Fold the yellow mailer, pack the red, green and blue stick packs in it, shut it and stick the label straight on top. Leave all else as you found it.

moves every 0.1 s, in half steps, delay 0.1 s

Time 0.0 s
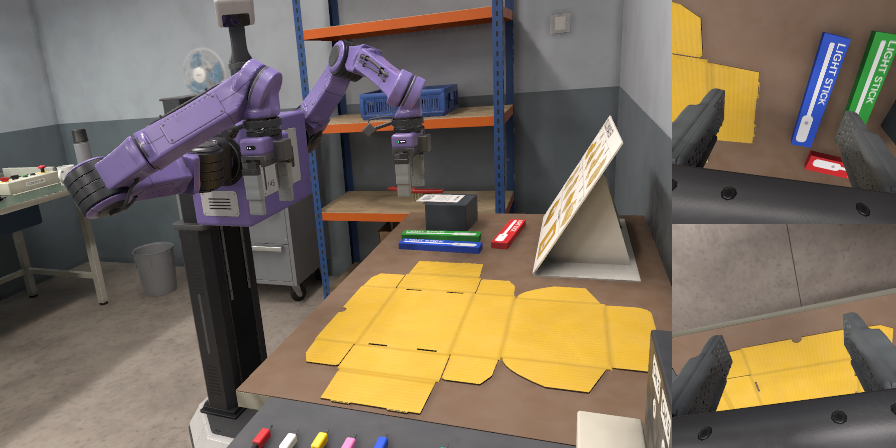C515 R465559503500600500540500591094e390540493 L536570558500600500541500591094e508496635

hold
R500496500 L500496500
R500484500e500486500 L500484500e500486500
R500468500e500468500 L500468500e500468500
R500450502e500452500 L500450500e500452500
R500436502e506446497 L500438502e498444500
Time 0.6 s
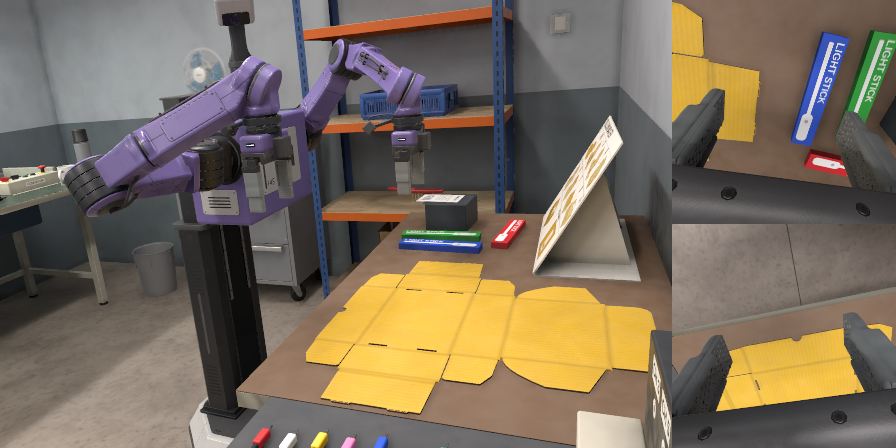C515 R465556503500600500540500591094e390536493 L536567558500600500541500591094e508492635

R500434502e506446497 L500436502e498444502
R500440500e504448497 L500440500e498444500
R500444500e502446500 L500442500e500446500
R500448500e498446500 L500448500e500446500
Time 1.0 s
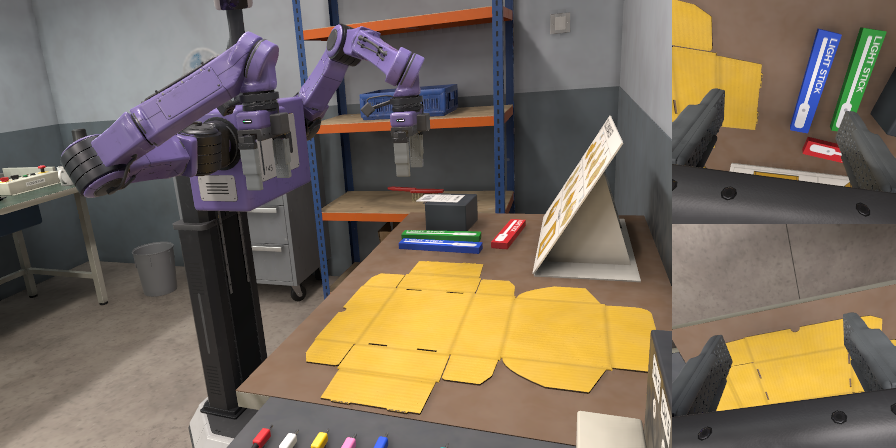C515 R465545503500600500540500591094e391528493 L536557558500600500541500591094e508483635

R500446500e500446500 L500448500e500446500
R500446500e498446500 L500448502e500446500
R500444500e500446500 L500446500e500446500
R500446500e500446500 L500446500e500446500
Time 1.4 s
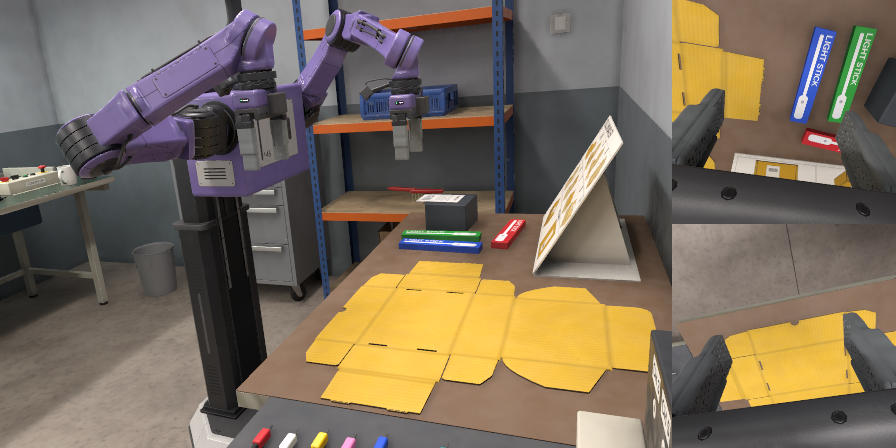C515 R465536503500600500540500591094e391518493 L536548558500600500541500591094e508474635

R500452502e496446501 L500450500e502446500
R500462502e492448503 L500462500e502452500
L500478502e502468500
R500490500
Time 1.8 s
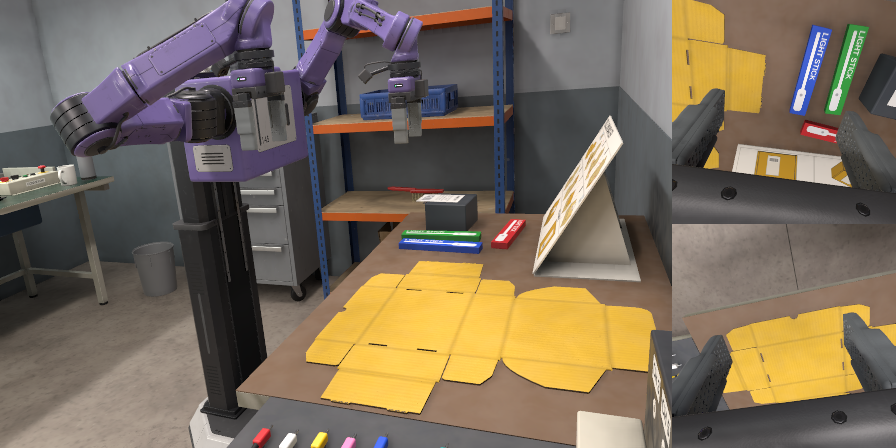C515 R465529503500600500540500591094e390510493 L536540558500600500541500591094e508465635

hold
hold
hold
hold
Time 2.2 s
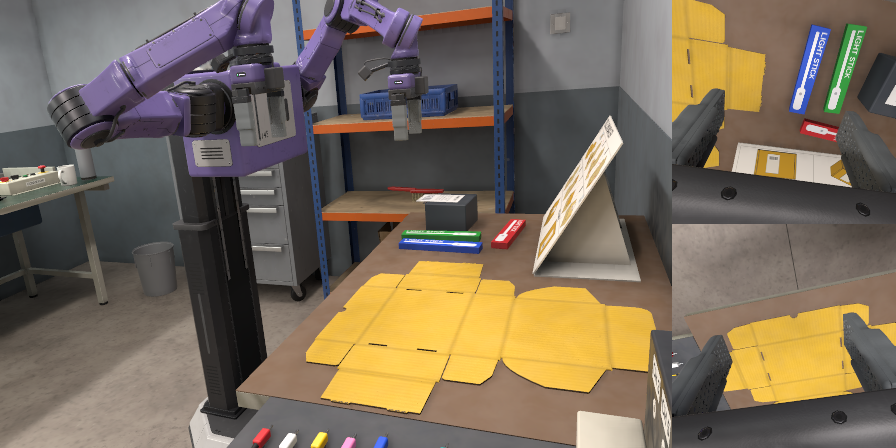C515 R465528503500600500540500591094e390509493 L536539558500600500541500591094e508465635

R516510509 L504506513
R536524518 L513516528
R565546531 L525532550
R585560542 L535542569
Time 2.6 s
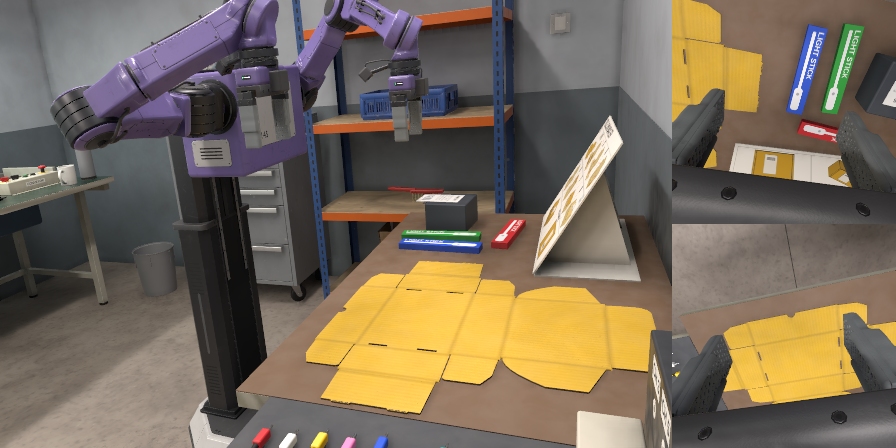C515 R470531505500600500540500591094e395511491 L538541562500600500541500591094e509464638

R601570551 L542552584
R607574554e605528475 L545556591
R607576554 L546558595e533496561
R607576554 L544558596e533500561
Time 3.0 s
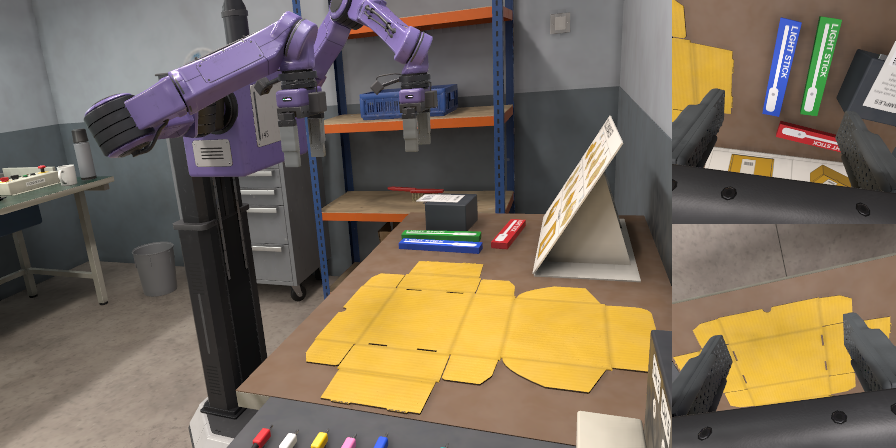C515 R487543513499600500540500591094e412515487 L545550576500600500540500591094e514462647

R609576553 L544558596e531504559
R610576555 L546558595e528506556
R609576553 L545556593e526510554
R607576554 L545556593e526512552
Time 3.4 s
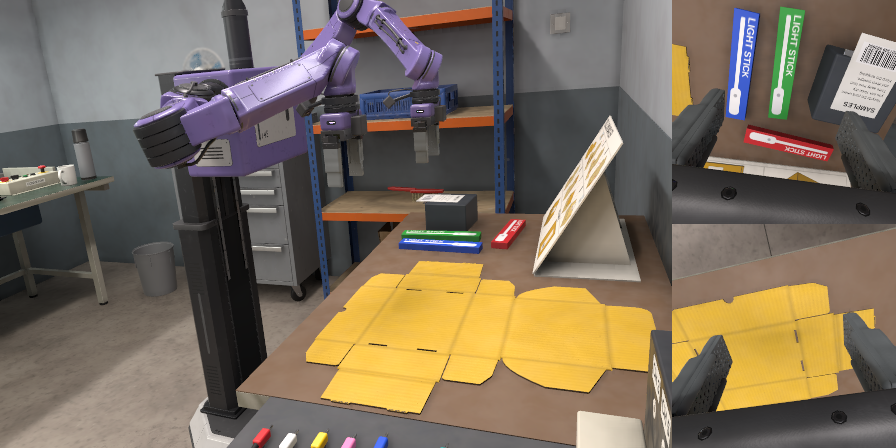C515 R505556522499600500540500591094e431523488 L553560592500600500541500591094e519463657

R607574552 L543556590e525514550
R603572551 L540552586
R587562543 L533544571
R567548535 L524534555
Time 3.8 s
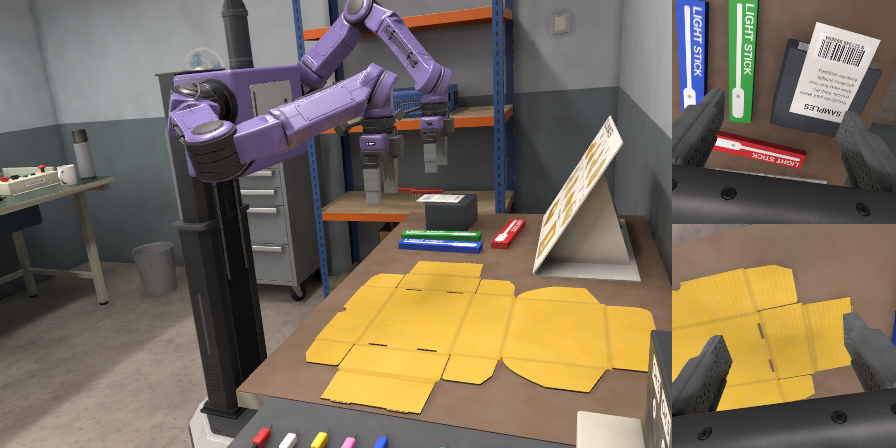C515 R522568530499600500540500592094e448531494 L559569606500600500541500591094e523466665

R540528519 L514518532
hold
L501500504
R500500500
